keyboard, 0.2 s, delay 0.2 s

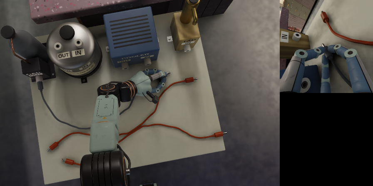R 80 1081 201, 75 53 39, -47 85 -24, 13, tips 0 -13 146, 14 4 146, -15 5 146. Base. Camera 1096, 0 99 12, 100 0 0

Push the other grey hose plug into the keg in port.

> a11 r25 s12 i2 e4 j4 x13 index -2 -1 0 middle 0 -1 0
